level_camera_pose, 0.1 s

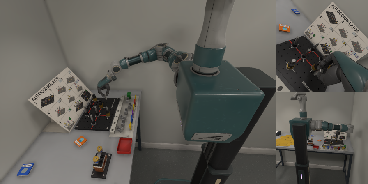R -263 572 806, 0 100 0, -99 0 -17, 4, tips 15 37 124, 24 56 126, 6 56 125, -9 41 58, -21 39 53. Base. Camera 698, -3 57 82, 100 5 0
R434643451500600500401500483004t500500500i500500500m500500500r500500500l500500500 B500500500

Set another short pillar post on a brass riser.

R425643451500600501401500483000t501507498i499494498m500496498r500500499l500501499
